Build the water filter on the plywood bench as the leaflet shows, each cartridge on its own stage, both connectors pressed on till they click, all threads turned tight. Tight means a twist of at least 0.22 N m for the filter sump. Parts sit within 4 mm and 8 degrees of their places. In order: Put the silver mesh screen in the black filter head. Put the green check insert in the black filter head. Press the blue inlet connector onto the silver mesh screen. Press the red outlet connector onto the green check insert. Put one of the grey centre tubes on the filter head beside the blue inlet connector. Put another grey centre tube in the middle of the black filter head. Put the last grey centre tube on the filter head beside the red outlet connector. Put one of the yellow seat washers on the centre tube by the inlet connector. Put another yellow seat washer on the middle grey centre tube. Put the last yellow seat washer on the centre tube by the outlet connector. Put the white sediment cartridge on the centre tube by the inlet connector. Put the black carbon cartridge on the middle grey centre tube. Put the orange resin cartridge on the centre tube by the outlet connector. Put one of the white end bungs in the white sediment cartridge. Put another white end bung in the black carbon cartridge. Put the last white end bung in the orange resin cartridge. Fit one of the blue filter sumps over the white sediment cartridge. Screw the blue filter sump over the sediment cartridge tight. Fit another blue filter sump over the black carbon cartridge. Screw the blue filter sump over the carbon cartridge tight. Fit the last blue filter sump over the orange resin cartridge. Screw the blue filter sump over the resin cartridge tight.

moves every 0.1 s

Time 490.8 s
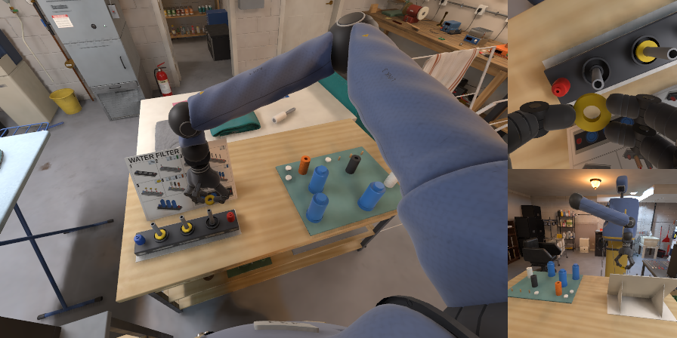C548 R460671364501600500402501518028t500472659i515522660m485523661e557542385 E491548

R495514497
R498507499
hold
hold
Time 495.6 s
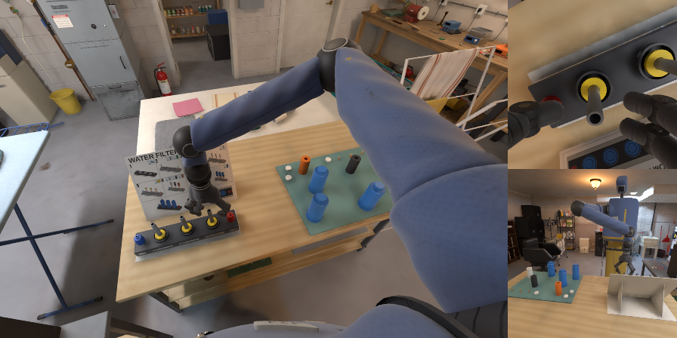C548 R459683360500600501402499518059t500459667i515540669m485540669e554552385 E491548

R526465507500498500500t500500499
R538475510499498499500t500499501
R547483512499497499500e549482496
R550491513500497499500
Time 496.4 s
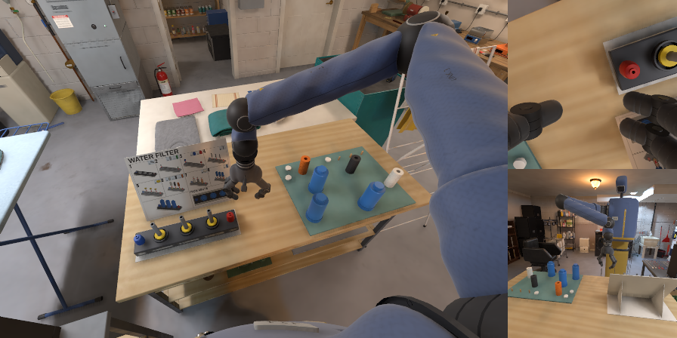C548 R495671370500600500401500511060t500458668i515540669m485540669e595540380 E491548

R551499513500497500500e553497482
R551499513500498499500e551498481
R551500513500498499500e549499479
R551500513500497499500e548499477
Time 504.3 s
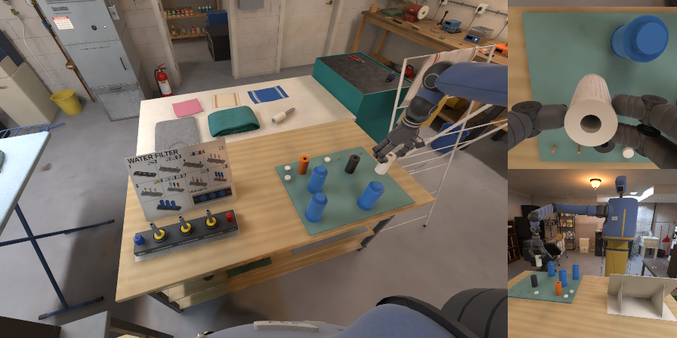C548 R644664414501600501403501475039t500466658i515527660m485527660e678544316 E491548

R436488483e492496513
R436491483e490496516
R436493482e487497520
R435494483e485498523
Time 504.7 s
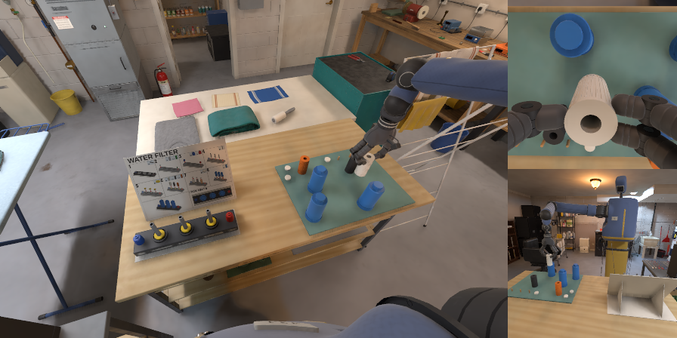C548 R617659407501600501403501475039t500466658i515527660m485527660e674541322 E491548

R435495483e482495525
R435495483e481496526
R435494483e478497528
R436494483e475496530
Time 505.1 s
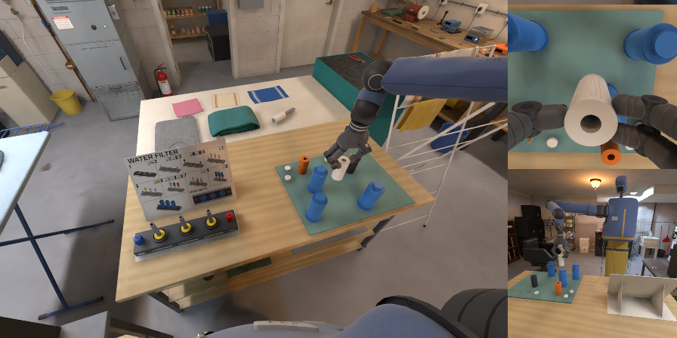C548 R590657400501600501403501475039t500466658i515527660m485527660e665539334 E491548

R436494483e472496531
R435494483e469490532
R436494482e463482533
R436493482e458484534
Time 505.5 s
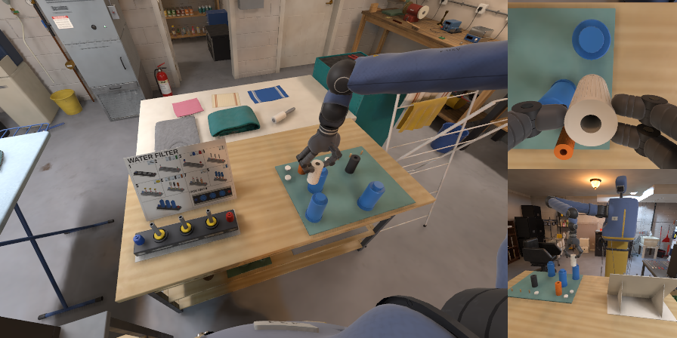C548 R562655392500600500403501475039t500466658i515527660m485527660e649532349 E491548

R437494483e459493532
R436494483e458496531
R437494483e454498530
R437494483500500501500e453498528
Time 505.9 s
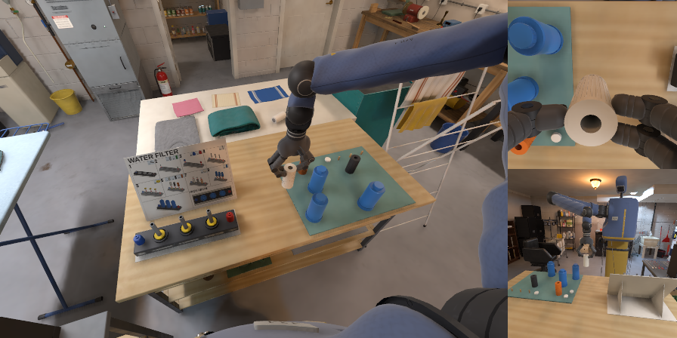C548 R531652384501600500403501475039t500466658i515527660m485527660e629529364 E491548

R436494483e449499527
R436494483e447500525
R436494482e446498522
R438494483e445499519
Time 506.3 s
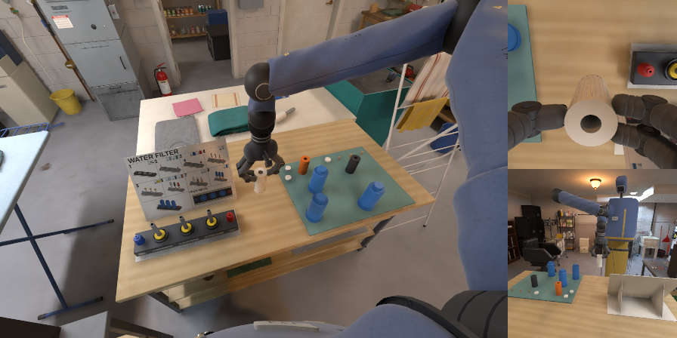C548 R507651378500600500403500475039t500466658i515527660m485527660e604527375 E491548

R437493483e444501517
R436493483e441500514
R438495483e442502511
R438494483e443502508
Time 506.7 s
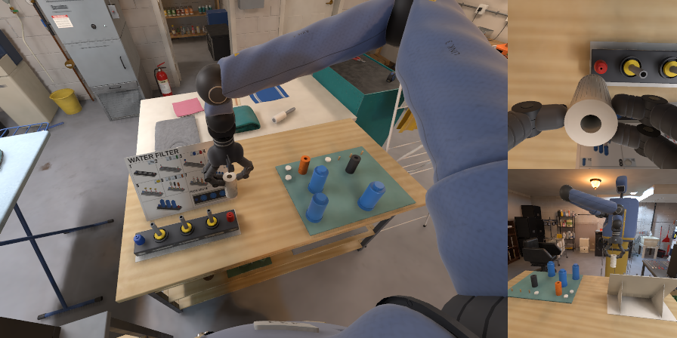C548 R477648370500600500403500475039t500466658i515527660m485527660e576526382 E491548

R438494482e441502505
R438494483e441502502
R437493483e440497498
R438494483e438483492
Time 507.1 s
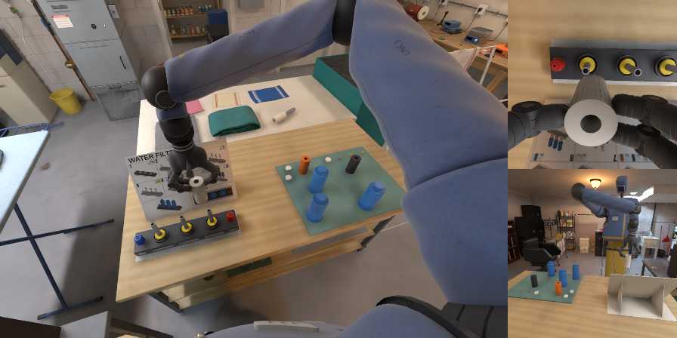C548 R453646364501600500403501475039t500466658i515527660m485527660e548525382 E491548

R439494484e439484489
R439495483e443496489
R440496483e446502488
R444503485e445493483
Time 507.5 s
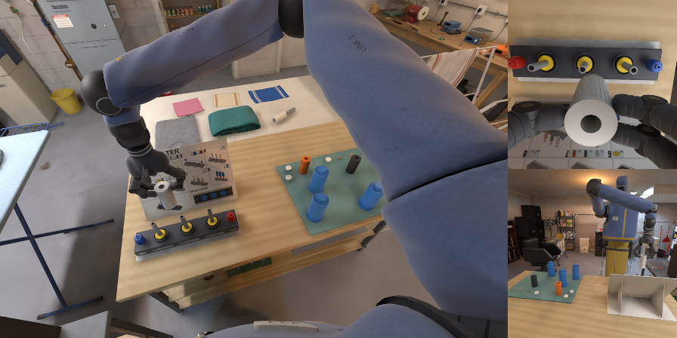C548 R423644356501600500403501475039t500466658i515527660m485527660e521521377 E491548

R452511487e450495482
R465518490e465509489
R480522494e482518497
R492518497e492514500
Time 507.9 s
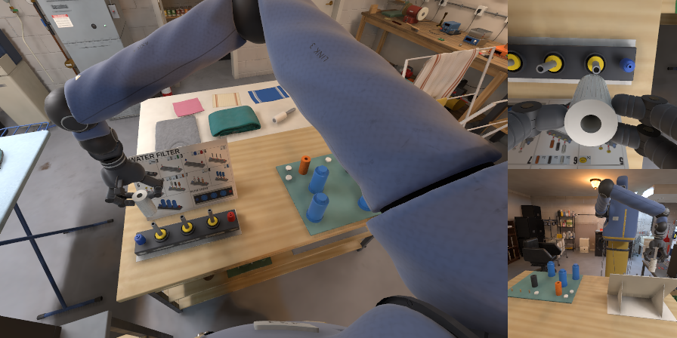C548 R407652352501600500403501475039t500466658i515527660m485527660e505522371 E491548

R499511499e499510502
R501504499e502505502
Re501503501
hold
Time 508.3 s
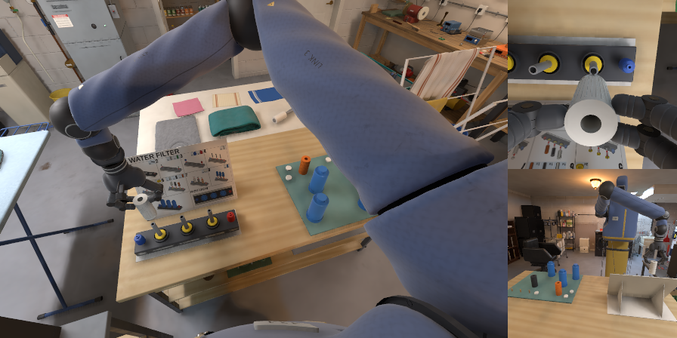C548 R406656352500600500403500475039t500466658i515527660m485527660e503524370 E491548

Rt500504498i500498500m500498500
R500499499
hold
R501499499t500506498i500495499m500494499
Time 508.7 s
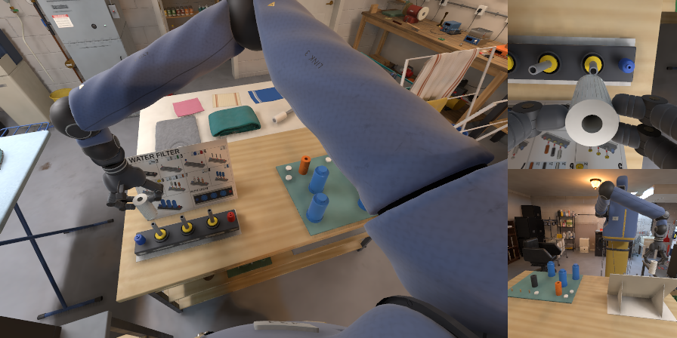C548 R406655352500600500403500475039t500467658i515527660m485528660e503525371 E491548

R502500499
hold
R500499499
hold
hold
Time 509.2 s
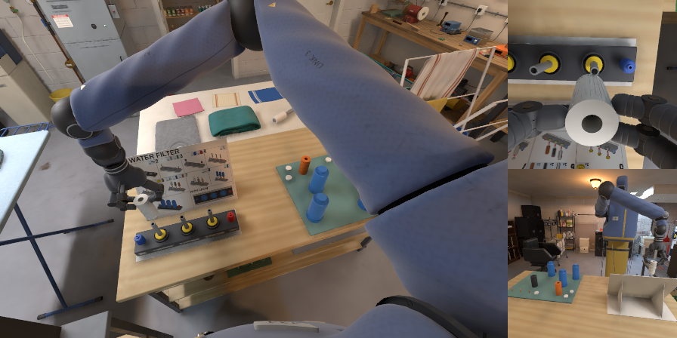C548 R407656352500600500403500475038t500467658i515527661m485527661e504525371 E491548

R500503493500500501500
R501508488500500502500
R502510486501500503500
R502510486501500503500
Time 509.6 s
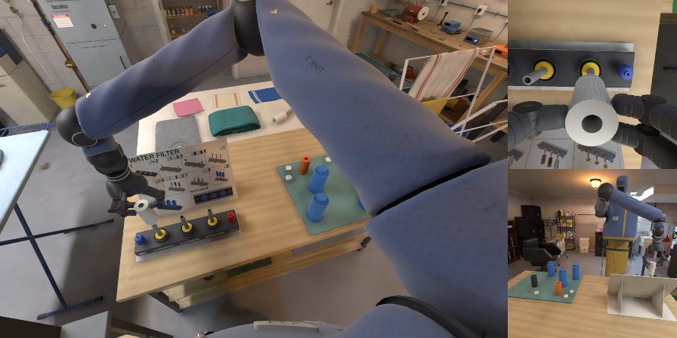C548 R407659348497600501403498475038t500467658i515527661m485527661e505527372 E491548

R501509491
R500508496
R499507499
R500507499
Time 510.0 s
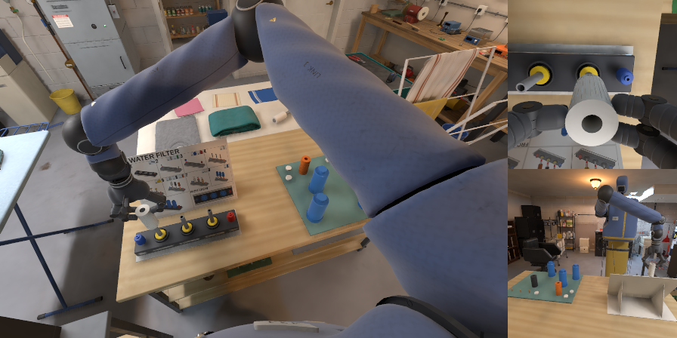C548 R407663346496600501403496475038t500467658i515527661m485527661e505531373 E491548

R500512499
R500518499e496512500
R501526499e495517500
R500530499e496523501
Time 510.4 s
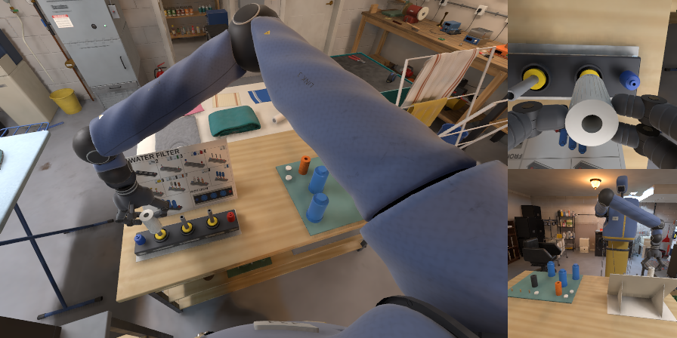C548 R407674346496600501403496475038t500467658i515527661m485527661e503536373 E491548

R500529499e497523501
R500525499e497518500
R500517499
R500509498
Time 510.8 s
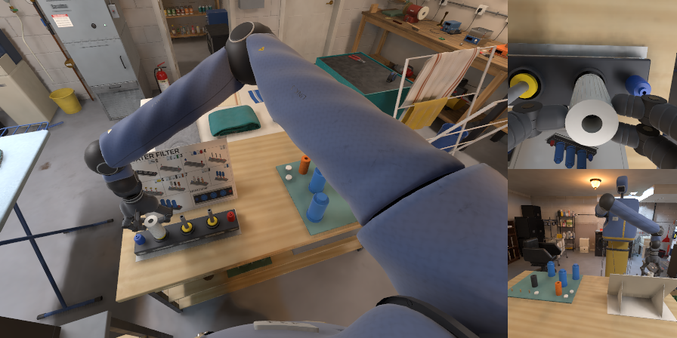C548 R408683346496600501403496475038t500467658i515527661m485527661e501543372 E491548

R500503499
hold
hold
hold
Rt500503500i500497500m500497499
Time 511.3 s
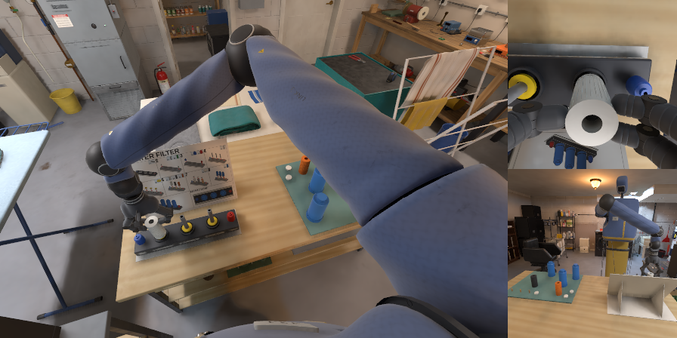C548 R407684346496600501403496475038t500467658i515527661m485527661e501544372 E491548

Rt500499500i500499500m500499500
Rt500499500i500502500m500502500
Rt500498500i500503500m500503500
Rt500497500i500504500m500504500
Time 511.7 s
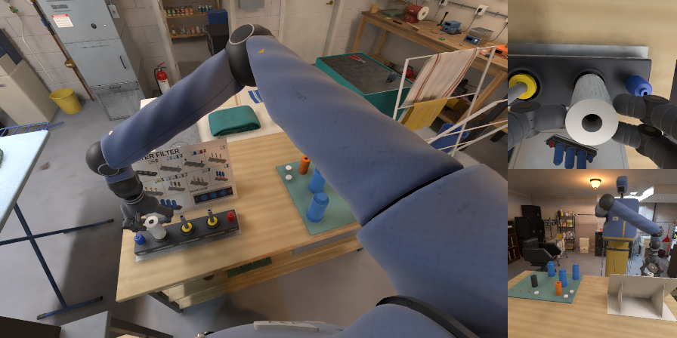C548 R407684346496600501403496475042t500465658i515529661m485529661e501544372 E491548

Rt500494505i500510504m500510504
Rt500495506i500509505m500509505
Rt500498504
hold
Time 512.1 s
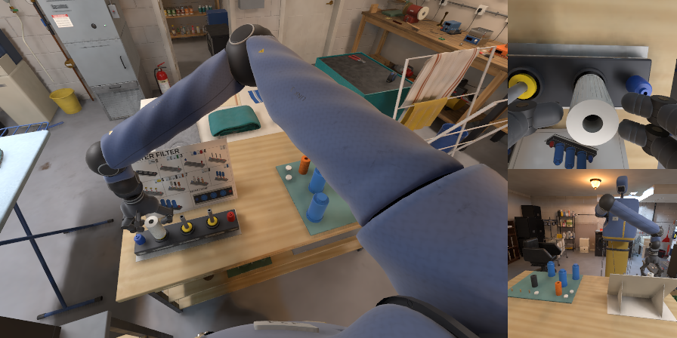C548 R407684346496600501403496475056t500460664i515538666m485538666e501544372 E491548

Rt500501500
hold
hold
Rt500500501
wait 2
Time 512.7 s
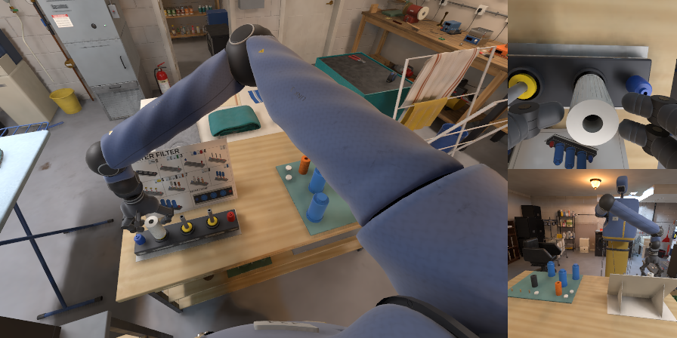C548 R407684346496600501403496475056t500460665i515538666m485538666e501544372 E491548

R500492499t500499502i500502503m500502503
R501484499
R506476501
R514472504
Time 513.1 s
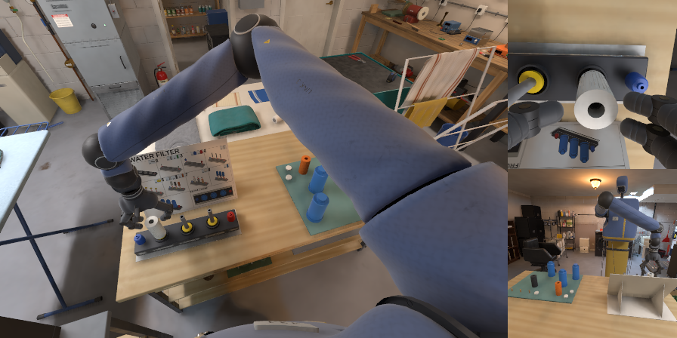C548 R410676347496600501403496475059t500459666i515541669m485540669e504540373 E491548

R526475509e527481509
R537480515e536480511
R545489519
R549495520
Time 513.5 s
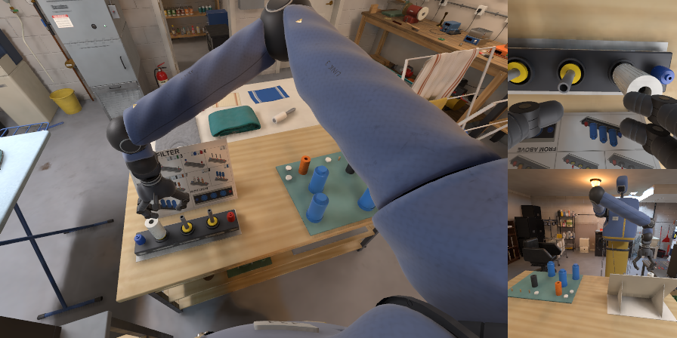C548 R423670353495600501403496475059t500459666i515540669m485540669e519532378 E491548

R550498520e548495511
R550499520500500499500e545493508
R549500520e547496507
R549500521e550498506
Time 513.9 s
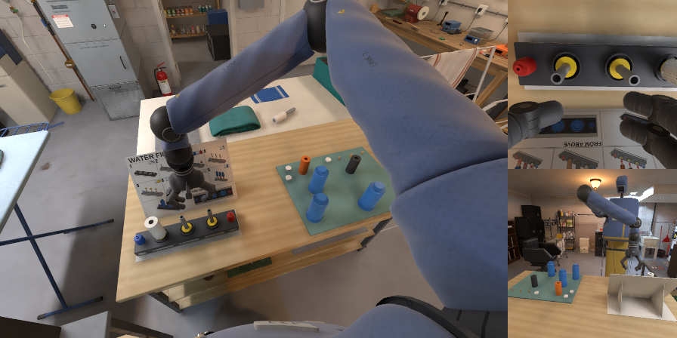C548 R448670364496600501403496475059t500459666i515540669m485540669e540530382 E491548

R550500520e548496503
R549500520e547495501
R550500520500500499500e549498500
R550499521e549498498
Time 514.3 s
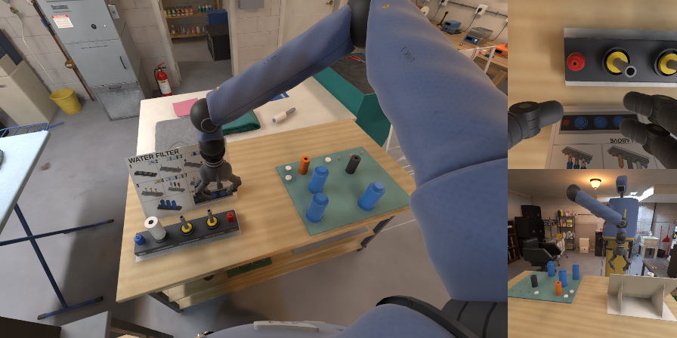C548 R470670373496600501403496475059t500459666i515540669m485540669e562528383 E491548

R548500520500500499500e546498496
R549500521e545498494
R549499520500500499500e545497492
R550500520e545496490
